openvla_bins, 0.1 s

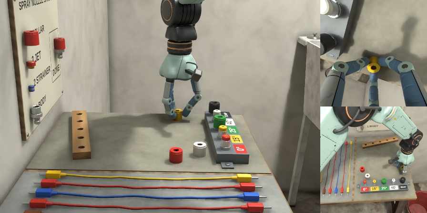R 44 11 1033, -2 95 33, -100 -5 9, 24, tips 0 -19 147, 17 10 147, -18 11 147. Camera 373, 2 -94 -33

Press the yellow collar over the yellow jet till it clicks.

130 124 123 128 125 127 13 128 128 128 128 128 128 128 128 128
